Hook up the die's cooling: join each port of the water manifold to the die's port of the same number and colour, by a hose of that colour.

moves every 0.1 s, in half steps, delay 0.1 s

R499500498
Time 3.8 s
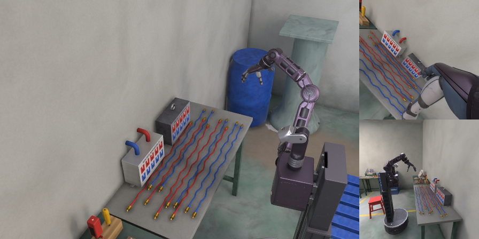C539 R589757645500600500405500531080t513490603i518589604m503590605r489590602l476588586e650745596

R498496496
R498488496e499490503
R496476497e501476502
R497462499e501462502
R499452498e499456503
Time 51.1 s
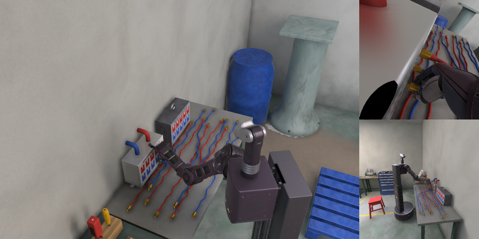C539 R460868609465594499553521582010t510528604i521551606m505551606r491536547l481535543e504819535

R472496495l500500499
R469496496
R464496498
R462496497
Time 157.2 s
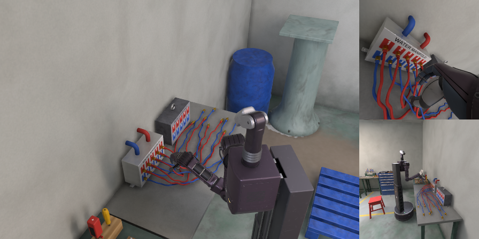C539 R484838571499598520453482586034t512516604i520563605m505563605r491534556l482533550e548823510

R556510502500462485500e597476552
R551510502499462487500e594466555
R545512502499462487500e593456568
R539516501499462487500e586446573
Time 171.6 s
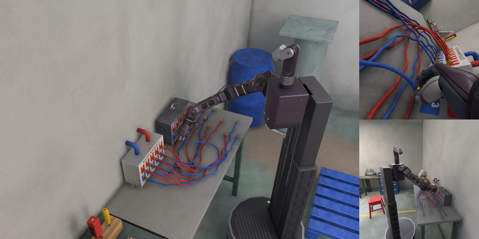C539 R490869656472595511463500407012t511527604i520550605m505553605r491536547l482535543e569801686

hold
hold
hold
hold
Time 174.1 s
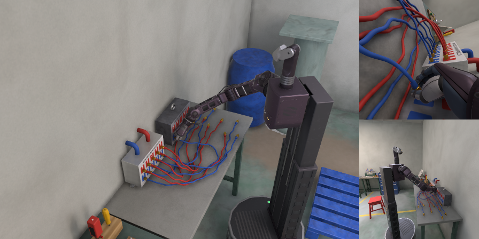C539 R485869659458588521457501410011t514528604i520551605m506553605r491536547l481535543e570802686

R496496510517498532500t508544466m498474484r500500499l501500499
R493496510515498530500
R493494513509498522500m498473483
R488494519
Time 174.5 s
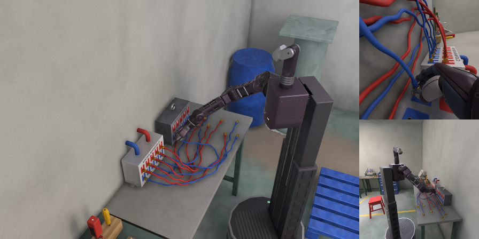C539 R485869660440576527460501409010t514530604i522552605m505553605r491536547l482535543e575805687

R483494522
R478494526t507542468i494472485
R474494531t506543466i493474486m498474484
R472494534
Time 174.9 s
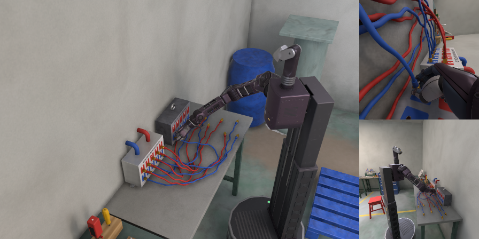C539 R484869660440575526461501408010t515531603i522553605m505554605r491536547l482535542e574804688

R473496532
hold
R480498525t507539468
hold
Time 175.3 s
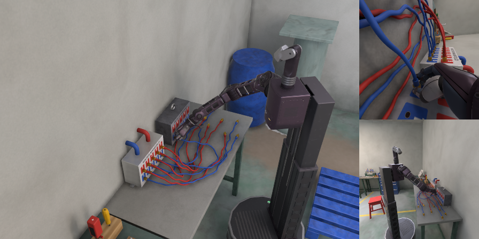C539 R483868662440575526461501408009t514534602i524554605m506557606r491536547l482535542e572802688

hold
R492500512t506537472i491474488m497472485
R503500500t502519491i495488496m499486495
R504500498t500499500i500501500m500500501
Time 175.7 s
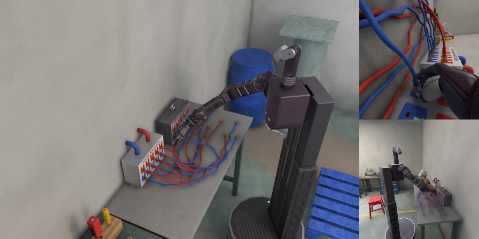C539 R484868662439575527461501408009t514534602i524554605m506557606r491536547l482535542e573802688

R506498500t501498500i501503500m500502500
R521484500t501496500i501504500m500504500
R541472500499506499500t500486501i499509499m500508498r500499502l500499502
R551466503494518497500t499486502i498508499m499507498r500499505l500499504
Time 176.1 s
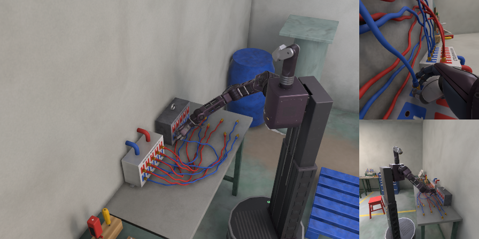C539 R486867662439574528459501409018t514530602i526561606m507562607r491536547l482535543e576804689

R553470513491530498500i495504499m499502499r500499504
R550476519489538498500t499495501i495499500m499496500
R549482526487540496500i497497500r500500502l501499503
R551486530487540496500
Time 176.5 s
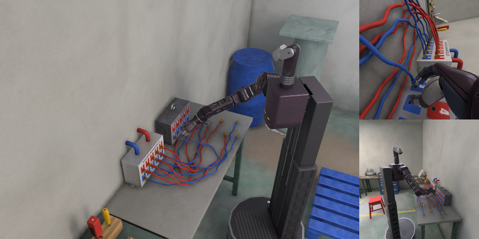C539 R496861665447578534442496419035t513517604i520565605m506564605r491534551l482534546e590810691

R555488534487540496500i500498500r500500502
R557490539489540498500r500500502l500500502
R558492540489540498500
R557496541487540496500r500500501
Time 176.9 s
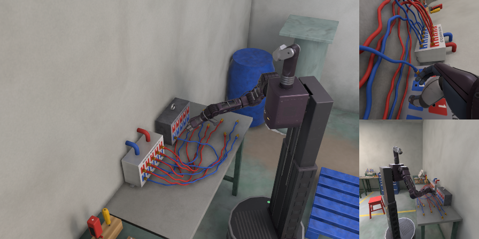C539 R507859672459582540422491438033t513517604i520563605m505562605r491534554l482533550e604816688

R557498544488540495500r500500501
R556500546488540495500r500499501
R553504546487540496500
R551506545487540496500
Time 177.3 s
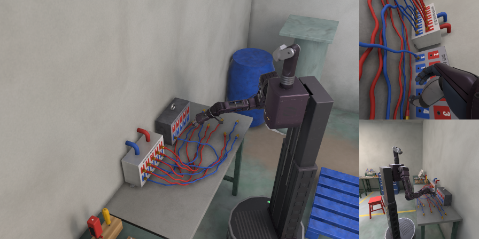C539 R519859681472587541408489462033t513517604i520562605m505562605r491534555l482533550e616819685

R547508543487540496500
R546510542488540495500
R541514541488540495500
R534514537487540496500
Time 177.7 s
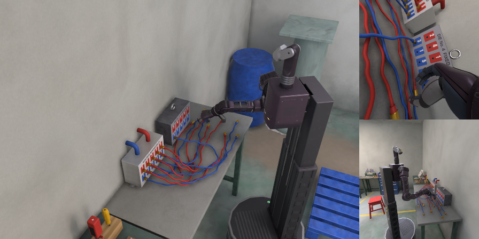C539 R529861690486591539401489489033t513517604i520562605m505562605r491534556l482533550e624821679

R531518534487540496500
R525520529487540496500
R519522523488538495500
R511522518491530498500
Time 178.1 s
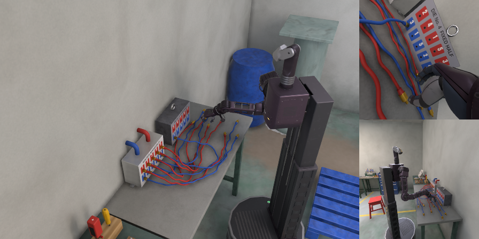C539 R536865697499595531402493520033t513517604i520562605m505562605r491534556l482533550e625825671

R506520511494522497500
R503514506
hold
hold
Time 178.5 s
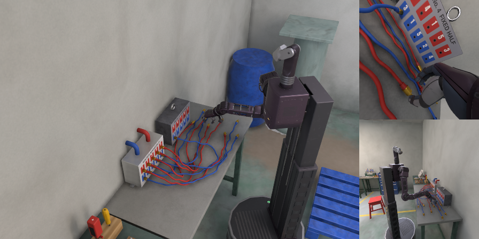C539 R537868699503596528405494530033t513517604i520562605m505562605r491534556l482533550e624826668

R500498497500500500500
hold
R497506494501502501500
R492518488506502500500
R491530486
R494536492504502498500
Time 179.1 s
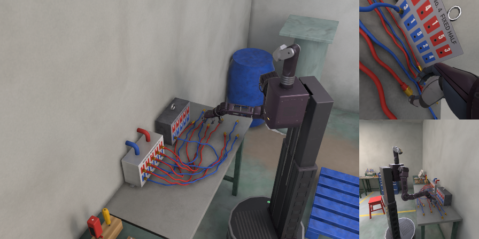C539 R536869698503595530405494530033t513517604i520562605m505562605r491534556l482533550e623827666

R497534500
R500526503
R500516503
hold
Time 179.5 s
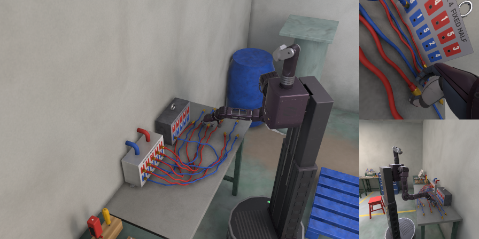C539 R536876698504595531405494531033t513517604i520562605m505562605r491534556l482533550e621828664

R500502500
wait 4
R499500499t499499500
hold
hold
hold
R501502499t500505500i500496500m500495500
hold
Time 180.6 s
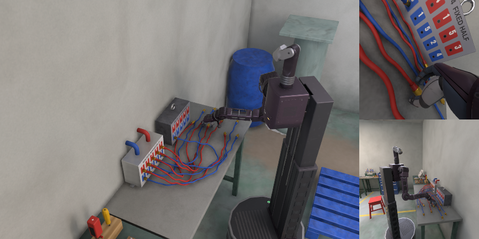C539 R535877698504595531405494531034t512516604i520562605m505562605r491534556l482533550e621828664

Rm500495500
Rt500505500i500497501m500495500
Ri500497501m500495500
R499502499t501505500i500496500m500495500
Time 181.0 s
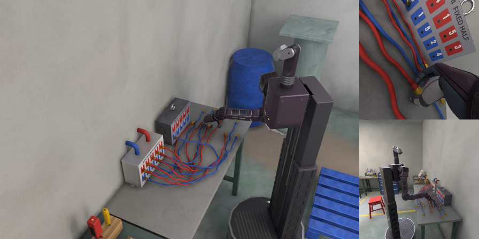C539 R536877698504595531405494531025t512519605i520558605m505556605r491534556l482533550e621828664

Rt501505500i500494500m500495500
Rt500505500i500494500m500494500
Rt500500499i500493500m500500499
Rt500499499i500491499
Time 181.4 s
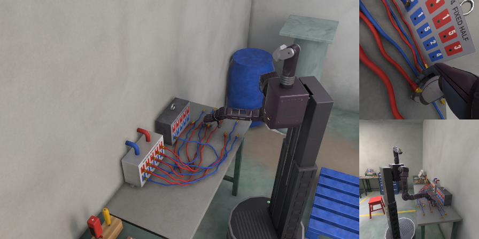C539 R535877698504595531405493531017t512523605i520555606m505552606r491534556l482533550e621828664

Ri500490499m500500499
R503506497i499490499
Rt500501500
Rt501509498i498492496m500496498r500500499l500500499
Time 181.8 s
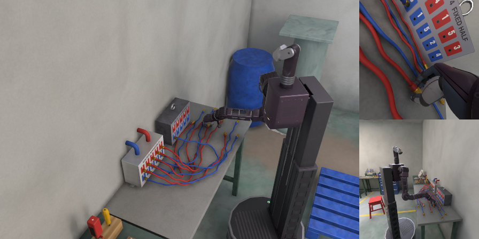C539 R535877699503595532405493531017t512522604i521550607m506552605r491534556l482533550e621828664

Rt502517496i498489495m499493497r500500497l501500498
R503494500t502521493i497487494m499491496
R503472503500496497500r500500497l501500498
R497454506501486499500t502517495i497489496m500492497l501500498
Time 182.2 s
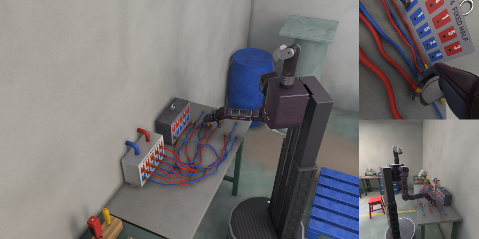C539 R535877698504595531405494531012t512525604i521548606m505551604r492534553l482533548e621828664

R492450506500472497500t502513496i498490496m500494498r500500498
R486456503499464499500t502515495r500500498l500500498
R483458501497460497500t502517494i498489496m500493497r500500498l500500498
R480462495497460497500t502519494i498488496m500492497r500500498
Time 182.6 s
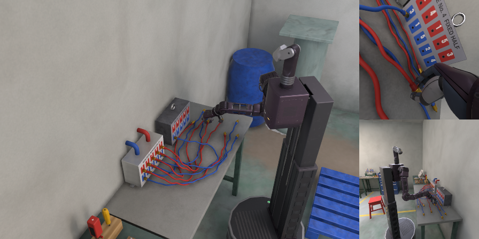C539 R534868700500595532401495516012t512524604i520548606m505550605r492533551l483533546e623824674

R475464488500458497500t502520493i497487495r500501498l500501498
R471470481500458497500m499491496
R466472475497460497500
R463474469497460497500
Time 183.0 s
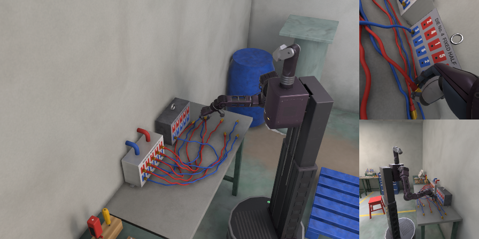C539 R529861698493595530401497488012t512524604i520548606m506550605r492534548l482534544e621816687

R460476461497460497500i498488495r500501499l500501499
R460478452499460499500
R457480444499460499500
R455482437497458497500
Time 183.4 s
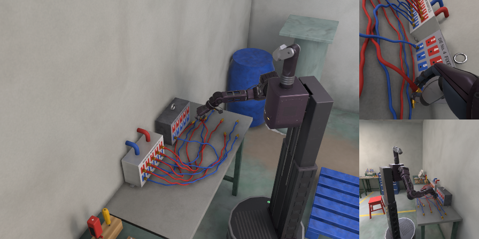C539 R522857691488596527407498462012t511524604i520547606m505550605r492535548l482535543e614809696

R453486430497458497500t504521493i498490496r500501499
R453488427497460497500
R451490423499460499500
R453490424499460499500t507521493
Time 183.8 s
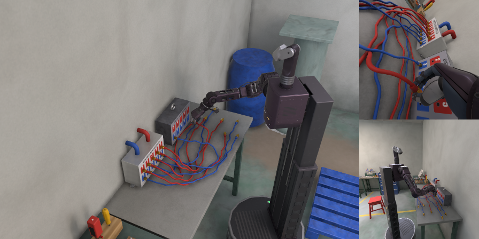C539 R513854679482596521421499438011t509524604i521546606m505551605r492536547l482535543e602806698

R456492424497460497500
R459494430498460496500
R460496434499460499500
R459496444499462499500t509521493
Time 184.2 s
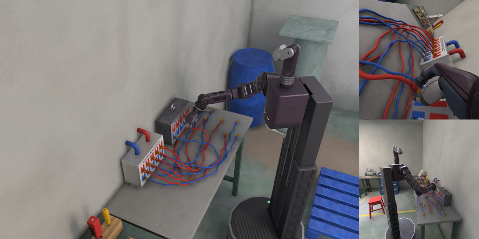C539 R504853664480597515441500419011t509525604i521546605m505551605r492536547l482535543e588807694

R456498454499468499500
R451498474499478499500
R449500497500488500500
R459498512
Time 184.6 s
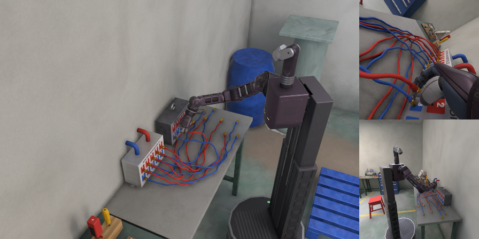C539 R495852655478597509461500408012t510524604i521546606m505551605r492536547l482535543e576806686

hold
hold
hold
R501498499
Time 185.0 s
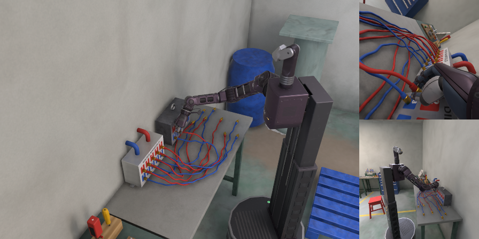C539 R489852657478597509463500407012t512524604i521547606m505550604r492536547l482535543e571805684

hold
hold
R496492502
R492488506
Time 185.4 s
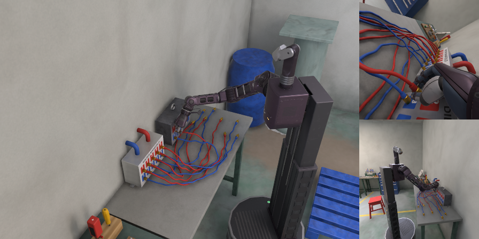C539 R489852657477597509462500407012t512524604i521547606m505550604r492536547l482535543e571805684

R489490506
R490496505t507522492
R492498500501504501500
R493500499503506503500
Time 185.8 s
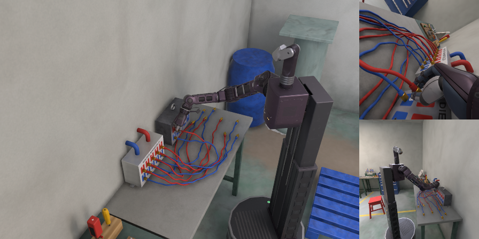C539 R487851658477597509462500407012t512524604i521547606m505550604r492536547l482535543e569804683

R494502497505512510500
R497502497506516514500
R497504497508518518500
R497504497508518515500
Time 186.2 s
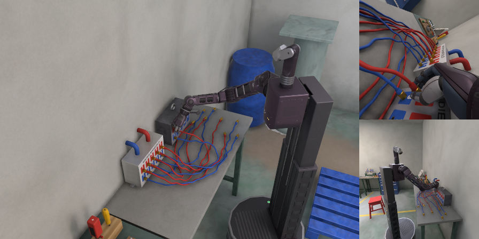C539 R485851658473595513456500410012t513524604i521547606m505550604r492536547l482535543e570805683

R497502497505512510500
R497500500502506504500t504522492
hold
R499498501
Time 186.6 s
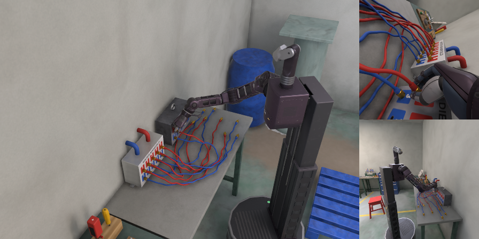C539 R485852658468593519449500414012t513524604i521548606m505550604r492536547l482535543e574807684

hold
R497498503505500507500t506534483i495483493m499485493r499500501l500500501
R499500504509500517500t508546468i493475487m499478487
R497500506514498526500t509547465i492473485m499477485
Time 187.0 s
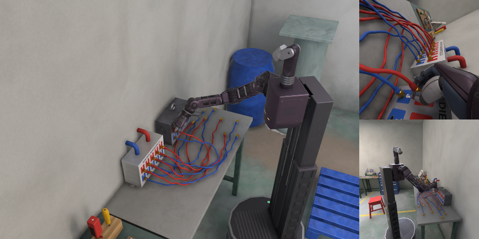C539 R485852658466592519449499414011t513525604i522548606m505550604r492536547l482535543e574807684

R498498509515498530500i491471483m499475484
R495498509517496532500t509546465m499474484r500500499l500500499
R493496510517498532500
R493496510514498526500t509545466m498473482
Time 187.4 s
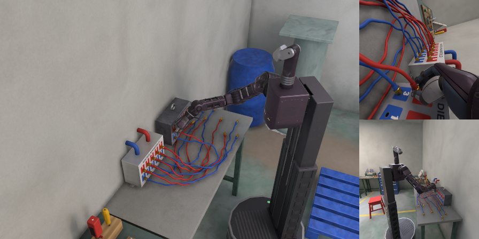C539 R485852659450583527451499413009t513527603i522548606m505551605r491536547l481535543e580810685

R489494515
R482494519
R478494524
R474494528t507544467m498473483r500501500
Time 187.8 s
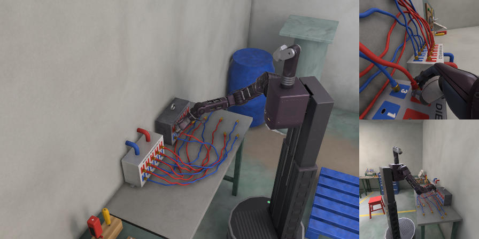C539 R484852659442576530453498412009t513528603i523548606m506551605r491536547l481535543e582811685

R472494531
R470494532
R470496532
R472496531
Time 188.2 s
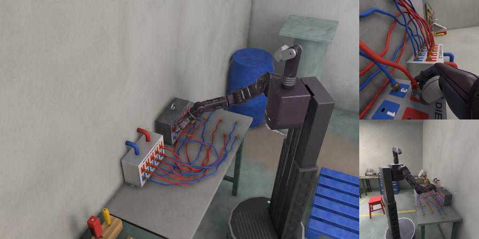C539 R484852660442576529454498411009t514529603i523549607m505552606r491536547l481535542e581810686

hold
hold
R477494531
R481490529
R480490531
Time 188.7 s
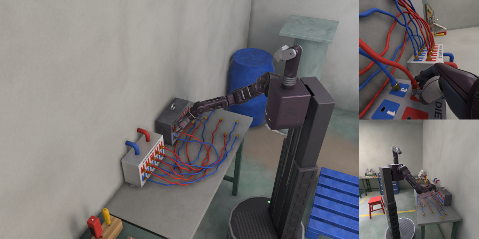C539 R484852660441576529454498411009t512530602i524550607m505553607r491536547l481535542e581810686

R481492529
R477492531
R475494534
R473496532t511537472m498470481
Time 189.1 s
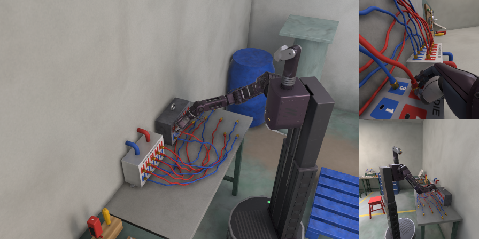C539 R484851661441576529454498411003t508538599i525552607m505554607r491536547l481535542e581809687

Rt512533475
hold
hold
R489500515t506519490i492482494m499483492
R499500501t500499500i500499500m500499500
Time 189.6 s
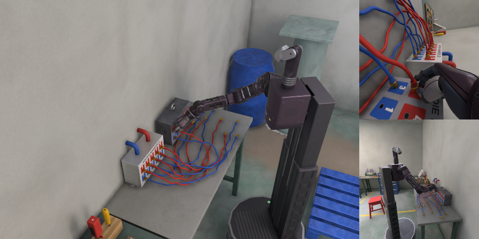C539 R483851661441576529454498411002t508538599i526552607m506555607r491536547l481535542e581809687

R501502499t500497500i500502500m500502500
R506500500t501495500i499504499m500504499
R524488495t502487503i498511498m499509499r500500501l500500501e521508503
R545478490500502500500t503480504i496513497m499511498r500497503l501498504e540512510
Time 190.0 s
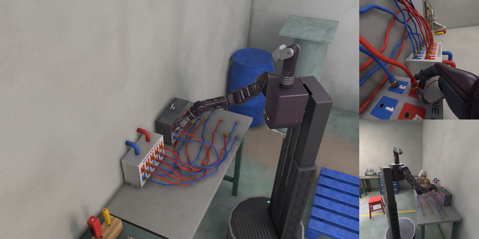C539 R484851661441575530452498412008t507537599i527556607m506558607r491536547l481535542e583811687

R563476487497514500500t503485504i495508497m499506498r500499504l501499503
R573482491493526499500t503491502i495500499m500499499r500499506l501499505
R579490494489536498500i497496501m500496500
R581496498489538498500t502498501r500499504l500499503
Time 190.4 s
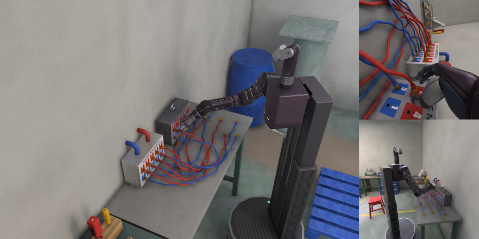C539 R494847660444575533445496416035t511518604i521566604m505566605r491535551l482533546e593815686

R586500501489540498500r500500502
R589504503490540496500i500499500r500500501l500500501
R596508504490540496500e599532439
R599510504489540498500
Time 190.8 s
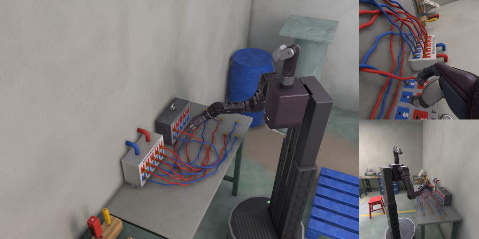C539 R511847660455579540425491434034t513516605i520563606m505563605r491534555l482532550e610822679

R604514506489540498500
R602516507490540496500
R602522510490538496500e601492441
R602522510490538496500e598478465
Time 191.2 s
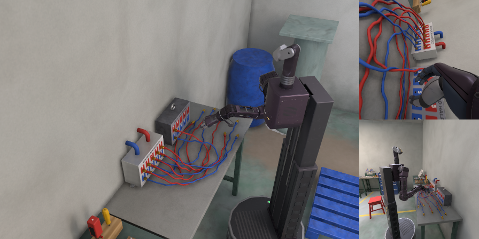C539 R532849662468583545410488457034t513516605i520563606m505563605r491534555l482533550e630826666

R600524510489538498500e591466486
R597526510489540498500e583460495
R592526512489540498500e575460493
R587526512490538496500e566460487
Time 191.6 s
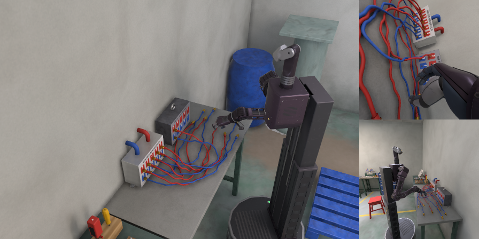C539 R552854665481587545402487483034t513516605i520563606m505563605r491534555l482533550e649820661

R583528511487538496500e557462485
R574530511489538498500e546466488
R566530511489540498500e534474493
R557530512490540496500e523480499
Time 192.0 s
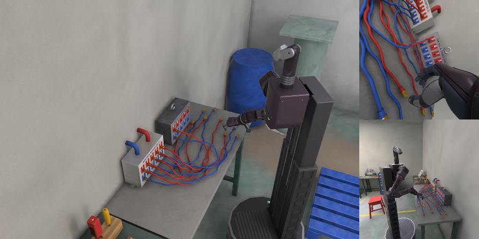C539 R569859667493591541401488510034t513516605i520563606m505563605r491534555l482533550e661812659

R547530511487540496500e513488498
R537530510489538498500e506496497
R523526508491530498500e500502497
R514522505494520497500e494504500
